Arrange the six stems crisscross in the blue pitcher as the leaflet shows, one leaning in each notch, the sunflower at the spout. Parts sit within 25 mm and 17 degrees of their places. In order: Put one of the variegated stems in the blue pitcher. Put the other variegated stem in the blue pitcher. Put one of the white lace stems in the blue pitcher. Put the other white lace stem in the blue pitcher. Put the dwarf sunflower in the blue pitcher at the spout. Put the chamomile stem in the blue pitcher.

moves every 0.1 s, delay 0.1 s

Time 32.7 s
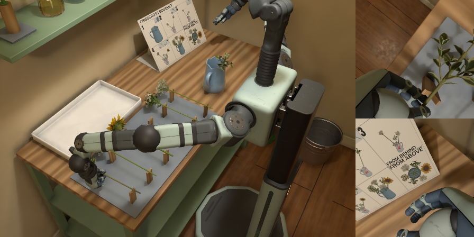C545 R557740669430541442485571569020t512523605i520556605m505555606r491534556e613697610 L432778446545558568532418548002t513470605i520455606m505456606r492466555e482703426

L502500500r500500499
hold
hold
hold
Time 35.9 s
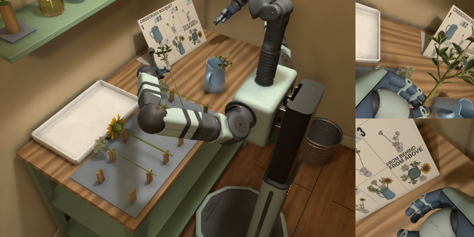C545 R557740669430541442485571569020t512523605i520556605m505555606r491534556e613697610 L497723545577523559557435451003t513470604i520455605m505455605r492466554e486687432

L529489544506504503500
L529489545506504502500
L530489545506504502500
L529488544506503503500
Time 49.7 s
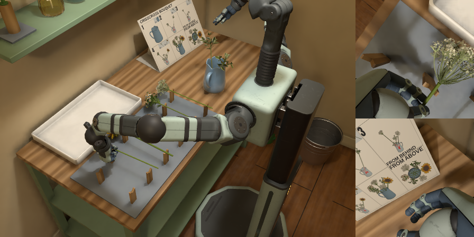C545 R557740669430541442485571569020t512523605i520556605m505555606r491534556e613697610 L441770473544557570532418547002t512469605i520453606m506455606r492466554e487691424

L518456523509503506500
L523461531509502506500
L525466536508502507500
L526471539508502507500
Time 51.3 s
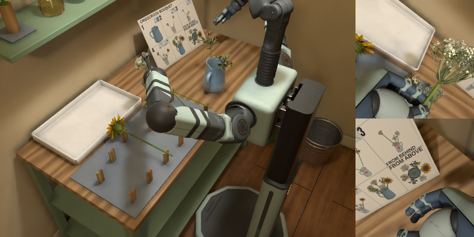C545 R557740669429541442485571568020t512523605i520556605m505555606r491534556e613697610 L483726536540530587567426495002t513469605i520453606m506455606r492466553e493678425

L530483543512505506500
L529483542512505506500
L529483542512505506500
L529483542512505505500
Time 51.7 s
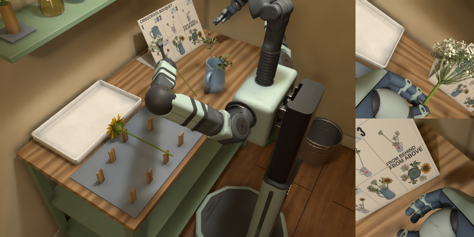C545 R557740669429541442485571568020t512523605i520556605m505555606r491534556e613697610 L496718555544519588572435478002t513469605i520453606m506455606r492466553e492674439

L529483543512505505500e499501541
L527485540511505505500
L524486536510504504500
L519489527508503503500
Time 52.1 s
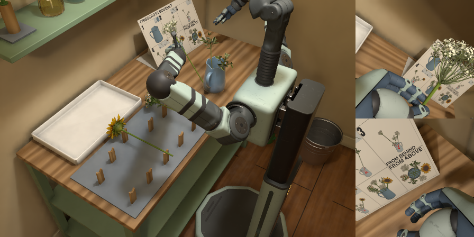C545 R557740669429541442485571568020t512523605i520556605m505555606r491534556e613697610 L508712573550508586574445462002t513469605i520453606m506455606r492466553e492673456

L514492518506502502500
L507496507
L502498501501501500500
hold
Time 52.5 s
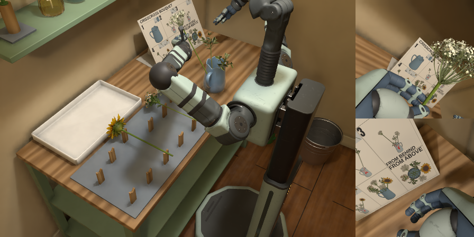C545 R557740669429541442485571568020t512523605i520556605m505555606r491534556e613697610 L515708582552502585575450456002t513469605i520453606m506455606r492466553e494673465

hold
L500500498
hold
L500500497
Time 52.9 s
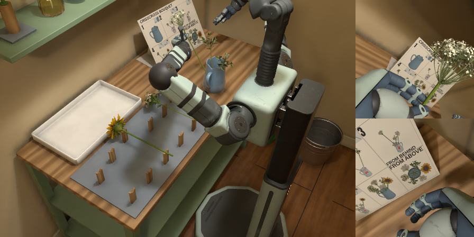C545 R557740669430541442485571568020t512523605i520556605m505555606r491534556e613697610 L514708582553502585574450455002t513469605i520453606m506455606r492466553e493674465

hold
hold
hold
hold
L508497508502501502500
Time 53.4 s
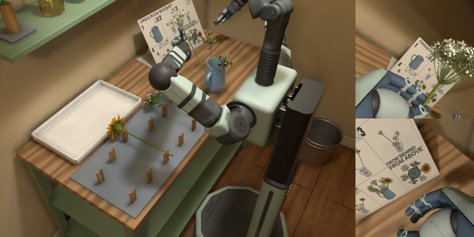C545 R557740669430541442485571568020t512523605i520556605m505555606r491534556e613697610 L514708582553502585574450455002t513469605i520453606m506455606r492466553e493674464

L516494518505503504500
L524492530509504506500
L527491537512505508500
L529493540514506508500
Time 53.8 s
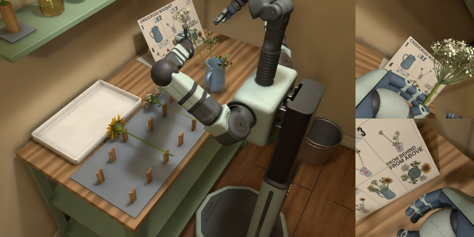C545 R557740669430541442485571569020t512523605i520556605m505555606r491534556e613697610 L520706589556499583575457449002t513469605i520453606m506455606r492466553e495675472

L526497536513505507500
L516509521509503505500
L507521507
L501528499500501499500
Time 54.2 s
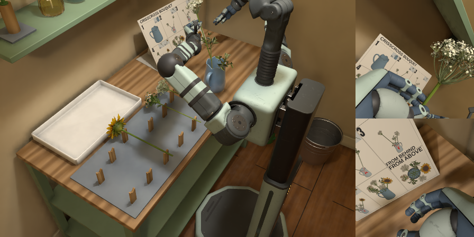C545 R557741670429541442485571568020t512523605i520556605m505555606r491534556e613697610 L530706604562492578574474439002t513469605i520453606m506455606r492466553e499681487

L500529498
L500529499498501498500
L502529499497501496500
L503528498496501495500
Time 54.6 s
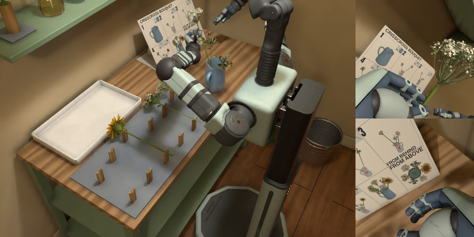C545 R557740669430541442485571569020t512523605i520556605m505555606r491534556e613697610 L530718604563492578573472438002t513469605i520453606m506455606r492466553e497688491

L504527497496501495500
L504524496497501496500
L505523495498500496500
L506523494499499497500
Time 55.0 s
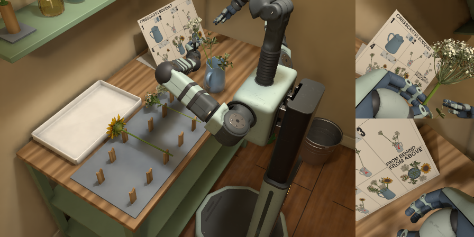C545 R557740669430541442485571568020t512523605i520556605m505555606r491534556e613697610 L532729604563491577570464439002t513469605i520453606m506455606r492466553e496694493

L507522494500499497500
L508521494501499498500
L508520494502499498500
L507519494502499498500
